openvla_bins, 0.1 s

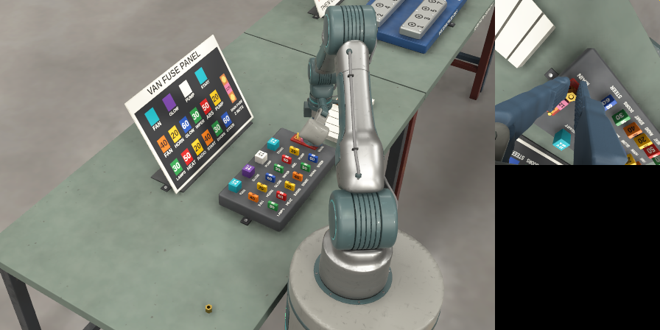R 205 -71 1985, 0 74 67, -2 67 -74, 14. Base. Camera 1346, 0 -74 -67

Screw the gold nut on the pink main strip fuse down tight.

126 128 128 128 159 157 35 128 128 128
